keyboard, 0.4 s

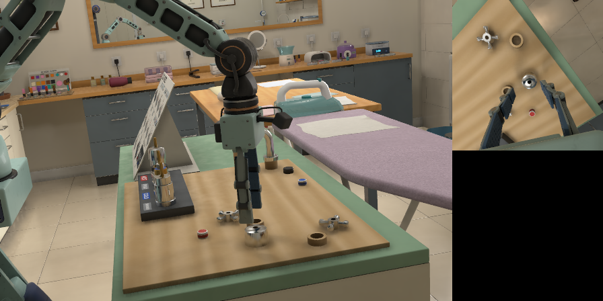R 10 353 968, 0 100 1, -26 1 -97, 66. Base. Camera 436, -2 24 97, 99 10 0

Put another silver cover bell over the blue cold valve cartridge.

> d4 f6 s9
